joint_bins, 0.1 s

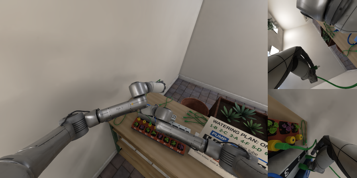R joints 27 33 -57 93 8 -27 -22, 671 -87 122, 73 -7 -68, 12 99 3, 12, tips 16 32 133, 16 73 136, 7 46 75, -11 43 69. L joints 49 15 -60 88 15 -28 -40, 723 -170 330, 90 -25 -36, 27 96 -1, 0, tips 18 -39 122, 19 -61 124, 7 -49 68, -11 -47 60. Torso joints 911. Base. Head 0 42. Camera 141 0 816, 74 0 -67, 0 -100 0

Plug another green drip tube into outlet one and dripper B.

125 137 129 142 128 123 130 38 128 127 128 128 128 128 128 127 129 128 128 129 124 127 133 137 123 113 135 0 128 128 128 128 128 128 128 128 128 128 128 128 128 128 128 128 128 128
